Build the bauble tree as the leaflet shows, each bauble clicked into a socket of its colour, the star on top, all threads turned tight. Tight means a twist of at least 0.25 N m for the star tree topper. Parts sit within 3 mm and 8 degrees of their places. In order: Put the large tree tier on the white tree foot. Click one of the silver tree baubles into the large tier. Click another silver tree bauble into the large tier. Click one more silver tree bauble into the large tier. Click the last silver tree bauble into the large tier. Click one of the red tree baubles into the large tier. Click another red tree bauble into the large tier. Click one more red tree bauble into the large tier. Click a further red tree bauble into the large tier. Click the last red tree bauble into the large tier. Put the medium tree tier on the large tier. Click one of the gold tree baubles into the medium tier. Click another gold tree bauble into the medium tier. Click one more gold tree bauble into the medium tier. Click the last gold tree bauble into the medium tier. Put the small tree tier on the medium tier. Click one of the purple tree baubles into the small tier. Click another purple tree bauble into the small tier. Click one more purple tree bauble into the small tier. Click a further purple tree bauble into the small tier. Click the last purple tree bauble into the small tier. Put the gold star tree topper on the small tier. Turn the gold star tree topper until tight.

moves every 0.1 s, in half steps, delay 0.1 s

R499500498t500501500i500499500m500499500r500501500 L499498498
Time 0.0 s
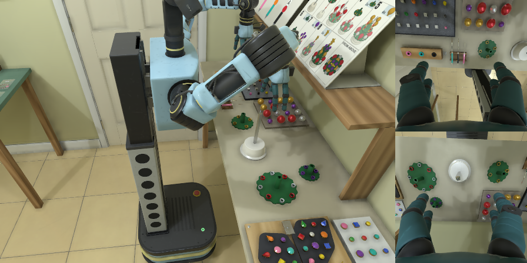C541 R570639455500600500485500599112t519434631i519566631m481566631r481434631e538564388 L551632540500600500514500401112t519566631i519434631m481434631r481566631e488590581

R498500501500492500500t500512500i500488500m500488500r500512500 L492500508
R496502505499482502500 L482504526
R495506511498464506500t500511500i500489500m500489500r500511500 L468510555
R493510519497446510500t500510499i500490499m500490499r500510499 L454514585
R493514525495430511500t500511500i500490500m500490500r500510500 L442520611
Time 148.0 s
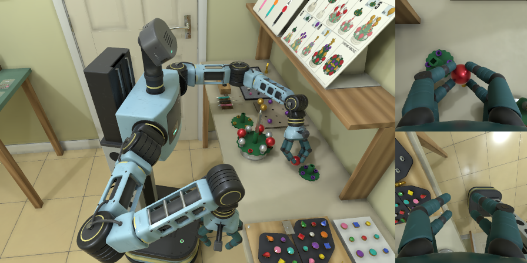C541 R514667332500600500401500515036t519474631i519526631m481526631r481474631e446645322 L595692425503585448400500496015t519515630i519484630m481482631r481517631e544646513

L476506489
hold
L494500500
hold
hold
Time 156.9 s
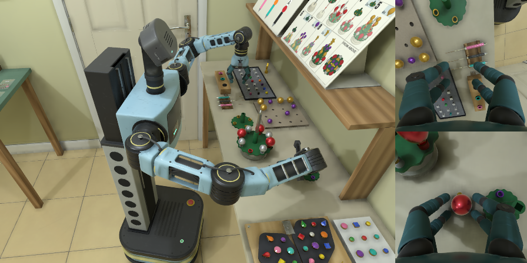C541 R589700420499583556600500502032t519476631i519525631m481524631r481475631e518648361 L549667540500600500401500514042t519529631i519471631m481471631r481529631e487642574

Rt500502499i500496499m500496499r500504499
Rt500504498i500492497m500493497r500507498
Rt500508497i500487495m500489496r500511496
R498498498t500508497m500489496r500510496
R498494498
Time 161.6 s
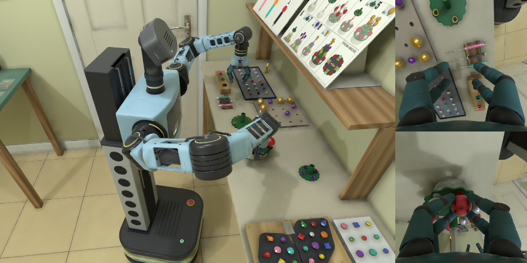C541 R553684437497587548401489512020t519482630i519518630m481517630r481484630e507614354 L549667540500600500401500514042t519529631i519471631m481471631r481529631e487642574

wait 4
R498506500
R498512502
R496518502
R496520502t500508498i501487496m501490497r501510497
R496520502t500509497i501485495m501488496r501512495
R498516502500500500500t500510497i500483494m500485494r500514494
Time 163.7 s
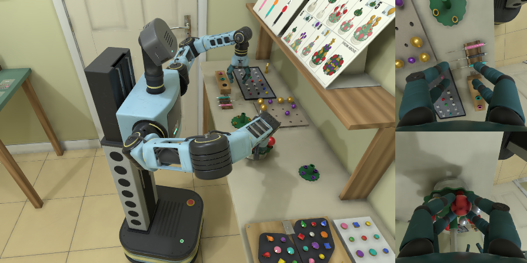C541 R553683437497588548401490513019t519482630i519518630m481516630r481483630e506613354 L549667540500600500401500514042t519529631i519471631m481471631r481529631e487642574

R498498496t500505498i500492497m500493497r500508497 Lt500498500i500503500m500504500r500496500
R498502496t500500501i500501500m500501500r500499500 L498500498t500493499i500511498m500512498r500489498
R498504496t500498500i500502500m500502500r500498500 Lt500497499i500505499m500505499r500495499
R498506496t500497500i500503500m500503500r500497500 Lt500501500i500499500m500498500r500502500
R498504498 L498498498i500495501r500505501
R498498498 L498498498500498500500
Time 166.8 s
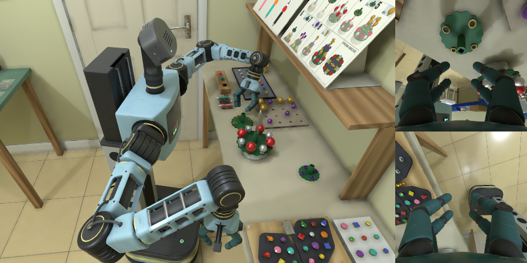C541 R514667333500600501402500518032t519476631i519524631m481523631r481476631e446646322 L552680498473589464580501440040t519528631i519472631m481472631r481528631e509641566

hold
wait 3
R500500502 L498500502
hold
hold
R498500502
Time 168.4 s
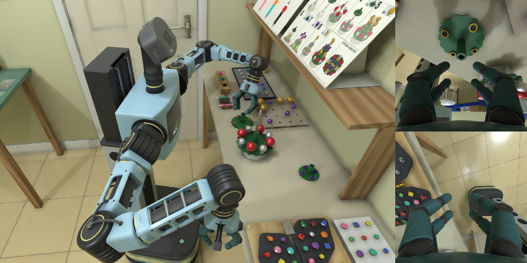C541 R514668333500600500402500518032t519476631i519524631m481523631r481476631e446645321 L552685499473589464580500440040t519528631i519472631m481472631r481528631e508642567

L498532500
L498518500
hold
hold
L498500502
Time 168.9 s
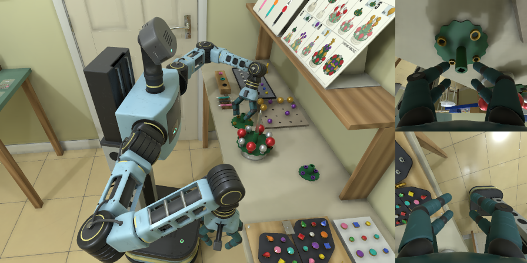C541 R514668333500600500402500518032t519476631i519524631m481523631r481476631e446645321 L552692499473589463580500440040t519528631i519472631m481472631r481528631e507644567

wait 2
Lt500489500i500511500m500512500r500488500
L498500500i500512500
Lt500488500i500512500m500512500r500488500
Lt500494500i500506500m500505500r500495500
Lt500493498i500511496m500511496r500489496
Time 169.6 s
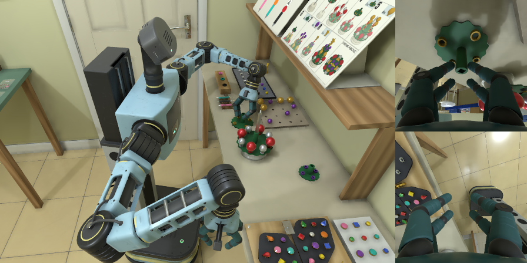C541 R514668333500600500402500518032t519476631i519524631m481523631r481476631e446645321 L552692499473589463580500440020t519518631i519482631m481482631r481518631e507644567

L498496500t500483492i500526487m500525487r500475487
L498480500t500474486i500538475m500536476r500464476
L500456498t500474485i500539473m500530478
L502426490498500500500t500474486i500540473m500528480r500472480
L503400480496502502500
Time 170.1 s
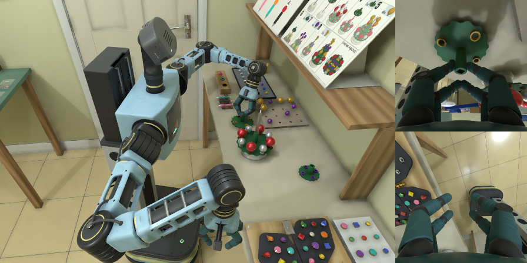C541 R514668333500600500402500518032t519476631i519524631m481523631r481476631e446645321 L552691499473589463580500440014t519514630i519484630m481495626r481505626e507643567

L506380464494502504500
L508370448494504506500
L507364436494504506500e562462455
L507364430492504506500e564452447
L507364426e562446441
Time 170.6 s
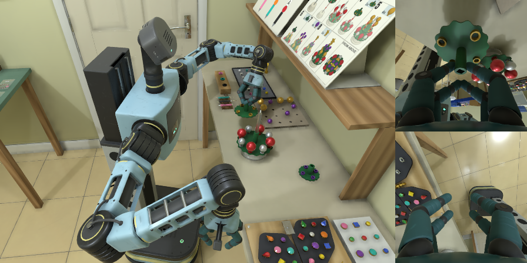C541 R514668333500600500402500518032t519476631i519524631m481523631r481476631e446645321 L553667491471587461579500439013t519514630i519484630m481495627r481505626e515639562

L507366424494500504500
L506370416
L508380406
L507400388500500500500
L511424375502500496500
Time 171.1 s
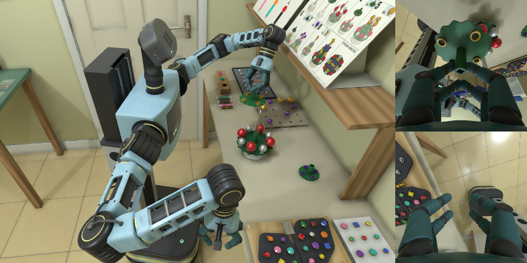C541 R514667333500600500402500518032t519476631i519524631m481523631r481476631e446646321 L555643477468586459579500438013t519514630i519484630m481495627r481505626e527628549

L509456378506502494500
L507482392508502492500
L504500418
L502508444504500494500
L501508470
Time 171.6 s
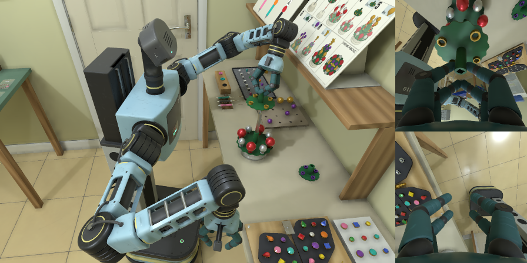C541 R514668333500600500402500518032t519476631i519524631m481523631r481476631e446646321 L557632453470588463578500437013t519514630i519484630m481495627r481505626e536619529

L499504488
hold
hold
hold
hold
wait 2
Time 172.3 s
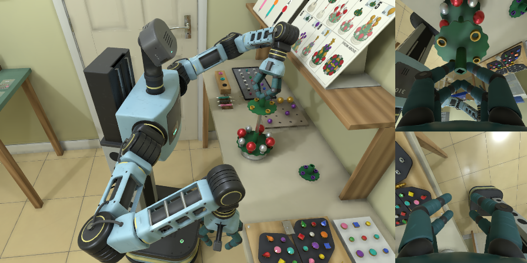C541 R514668333500600500402500518032t519476631i519524631m481523631r481476631e446646321 L558633449472589464578499437013t519514630i519484631m481495627r481505626e536619526

hold
L498498504
Lt500475487i500540472
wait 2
L498508500504502502500
L498516500506502504500
L498524498506502504500
L500526500
L498530502502500502500
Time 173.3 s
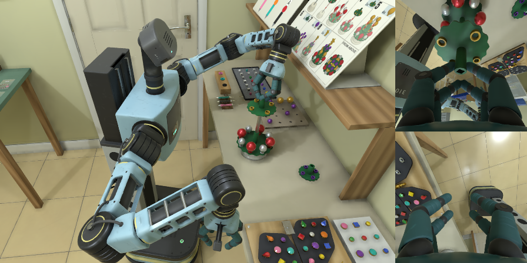C541 R514668333500600500402500518032t519476631i519524631m481523631r481476631e446646321 L558635449470589466577502437013t519514630i519484630m481495627r481505626e537619525

L498530504
L498530504
L498528502
L498520502
hold
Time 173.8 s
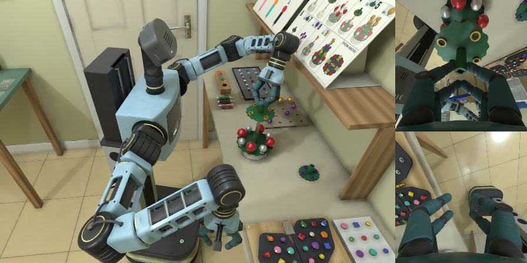C541 R514668333500600500402500518032t519476631i519524631m481523631r481476631e446646321 L558641449469589467577503437013t519514630i519484630m481495627r481505626e538622527

hold
hold
hold
L498518502
L498540502e500512510
L498570504e501524520
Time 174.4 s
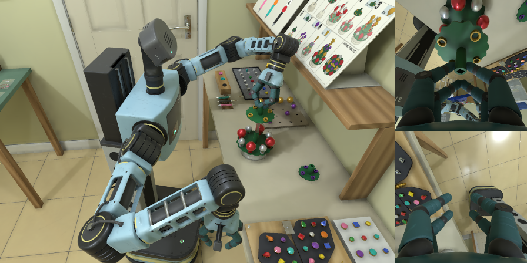C541 R514668333500600500402500518032t519476631i519524631m481523631r481476631e446646321 L558643448469589467577503437013t519514630i519484630m481495627r481505626e538623527

L498592504
L498600504
L498592504
R498498502 L498570504
L498544502
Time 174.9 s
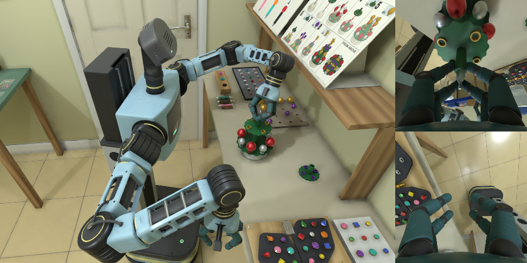C541 R514668333500600500402500518032t519476631i519524631m481523631r481476631e446646321 L558660448469589467577503437013t519514630i519484630m481495627r481505626e538629531

L498522502
hold
hold
hold
L498504502t500481491i500533480m500522486r500478486
L498506502t500493497i500512495m500508496r500492496
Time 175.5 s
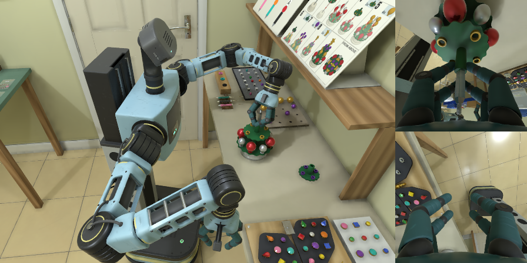C541 R514668333500600500402500518032t519476631i519524631m481523631r481476631e446646321 L558665448470589467577503437014t518514630i519484630m481495627r481505627e538632532

Lt500501500i500499500m500499500r500501500
Lt500503500i500497500m500497500r500503500
L498504502t500505500i500495500m500495500r500505500
L498496502t500511501i500490500m500486502r500514502
L498476502m500485503r500515503
L500454506500498500500t500506501i500495500m500486503r500514503
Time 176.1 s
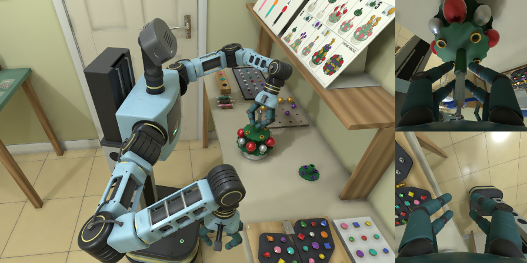C541 R514668333500600500402500518032t519476631i519524631m481523631r481476631e446646321 L558665449469589467577503437029t518523630i519477631m481486628r481513628e538632532

L509424518500488500500r500509502
L520408537500474498500m500495501
L533420573504454496500m500497501r500503501
L541452606508438494500
L536504629514436491500
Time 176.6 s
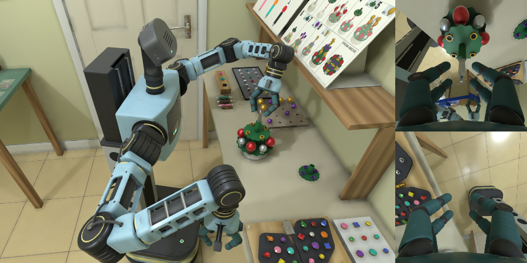C541 R514668333500600500402500518032t519476631i519524631m481523631r481476631e446646321 L562651455476590464587503450036t518526631i519474631m481475631r481525631e536627535

L526548635518446491500e438518595
L514580632522460493500e440526585
L507596628526470493500
L505602624526478495500
L507604624526482495500
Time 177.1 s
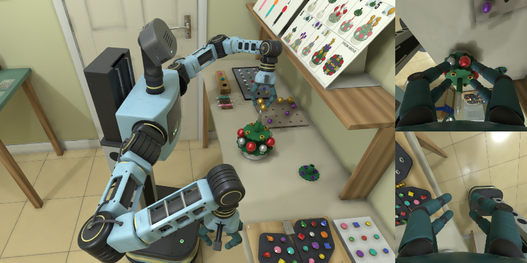C541 R514667333500600500402500518032t519476631i519524631m481523631r481476631e446646321 L567661479492595468598502480036t518526631i519474631m481474631r481525631e524630553

L515600625526484497500
L527594627526486497500
L544582628524492495500
L556572628520498495500
L563554613516506495500
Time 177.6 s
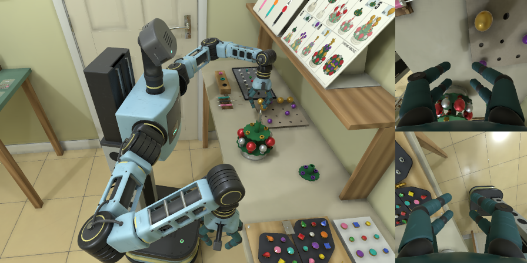C541 R514667333500600500402500518032t519476631i519524631m481523631r481476631e446646321 L572682507498599485600501492036t518526631i519474631m481474631r481525631e515637562

L560540596512510497500
L549524568508512498500
L536514546506510498500
L521506525
hold
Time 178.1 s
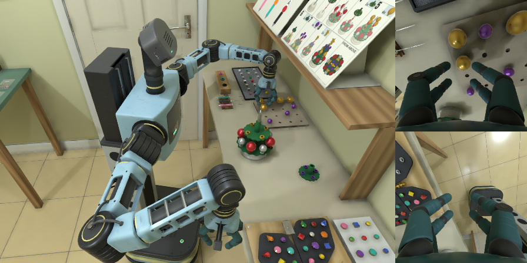C541 R514667333500600500402500518032t519476631i519524631m481523631r481476631e446646321 L583689523498600491599501486036t518526631i519474631m481474631r481525631e515640562

hold
hold
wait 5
L500498498
hold
hold
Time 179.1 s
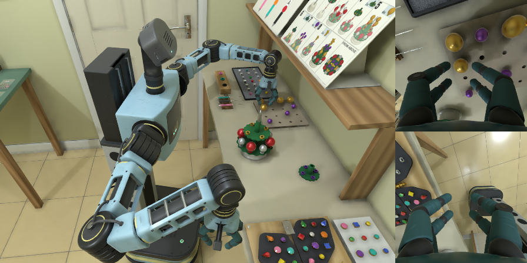C541 R514667333500600500402500518032t519476631i519524631m481523631r481476631e446646321 L584689524499600492599500485036t518526631i519474631m481474631r481525631e516640562

hold
hold
L496514498498500500500t500497499i500504499m500505499r500495499e500498500
L496530498t500488497i500518495m500519494r500482494e496500502
L496540498t500495499i500507499m500508498r500492498
L498538500t500486496i500520493m500520492r500479492
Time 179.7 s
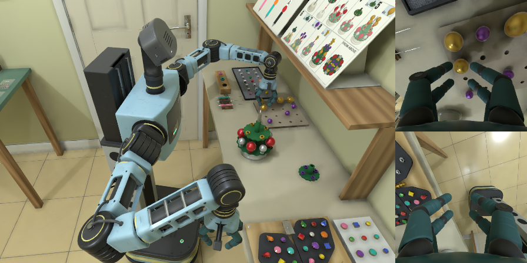C541 R514667333500600500402500518032t519476631i519524631m481523631r481476631e446646321 L584691523498600492599500485029t518523630i519478630m481479630r481521630e516639562

L498530500t500505502i500492503m500491503r500509503
L498520500i500491503
L498512500
Li500492502
Li500497501
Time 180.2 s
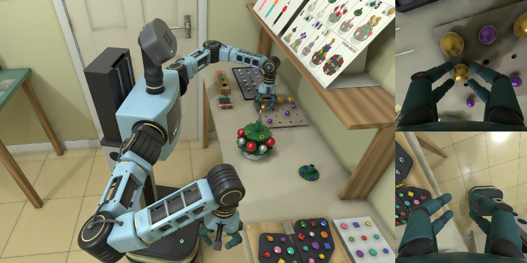C541 R514667333500600500402500518032t519476631i519524631m481523631r481476631e446646321 L584697523498600491599500485027t518522631i519479631m481479630r481521630e516641562

Li500499500
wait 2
L498500500t500488500i500512500m500512500r500488500
Lt500498499i500504499m500504499r500496499
Lt500494498i500511497m500511497r500490497
Lt500495500i500505500m500505500r500495500
Lt500497501i500503501m500503501r500497501
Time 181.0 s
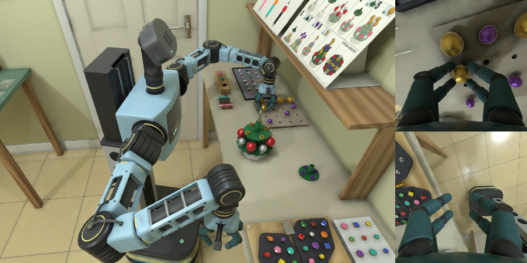C541 R514667333500600500402500518032t519476631i519524631m481523631r481476631e446646321 L584697523498600491599500485019t518518631i519482631m481483631r481517631e516641562

Lt500502501i500500501m500499501r500500501
Lt500498498i500508497m500507497r500494497
L498498502t500493496i500514493m500514493r500487494
L498486502m500513494
L498472500
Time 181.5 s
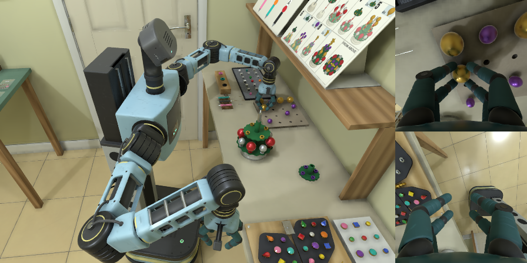C541 R514667333500600500402500518032t519476631i519524631m481523631r481476631e446646321 L584697523498600491599500485015t518517630i519485631m481486630r481515630e516641562

L498466500r500488495
L494468492500504498500r500487494
L480472459506514498500t500494498i500512495
L464472417512526497500t500493498
L455462380514538497500m500510496r500487494
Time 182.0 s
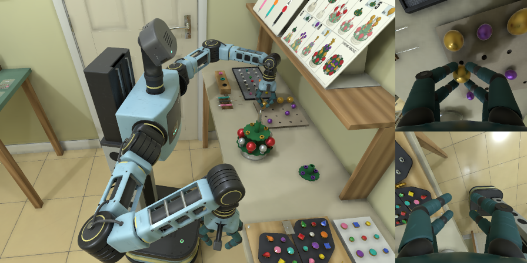C541 R514667333500600500402500518032t519476631i519524631m481523631r481476631e446646321 L583692522499600492599500483012t519515629i519487629m481489629r481514630e515640562

L454452358512548497500
L462438352508554498500e560466441
L470426351502560500500e565458427
L476414353498562502500e564454417
L480410355494562504500e562454407
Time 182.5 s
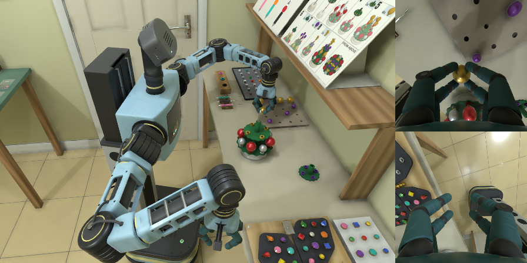C541 R514667333500600500402500518032t519476631i519524631m481523631r481476631e446646321 L575682495500600500588500453011t519514629i519487629m481489629r481513629e525634553

L482410355492560506500
L484412357492560506500
L482422371492554506500
L483434391492546506500
L487452421494532506500
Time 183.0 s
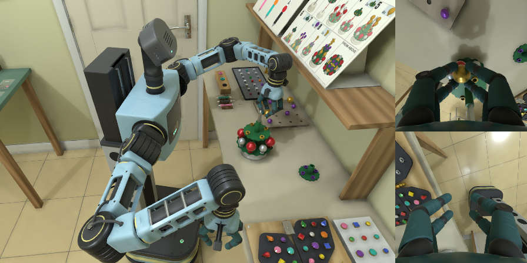C541 R514668333500600500402500518032t519476631i519524631m481523631r481476631e446646321 L572666469496600498564501423011t519514629i519487629m481489629r481513629e536626533

L490468448496522504500
L493482472
hold
hold
hold
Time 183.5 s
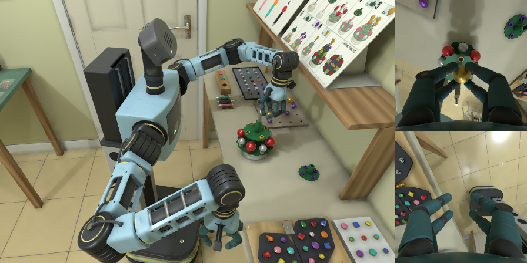C541 R514668333500600500402500518032t519476631i519524631m481523631r481476631e446646321 L570658455492600496548501412011t519514629i519487629m481489629r481513629e539623522

L498500502498500500500
hold
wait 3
L500498504
L500498506i501513494m501510496r501486494
hold
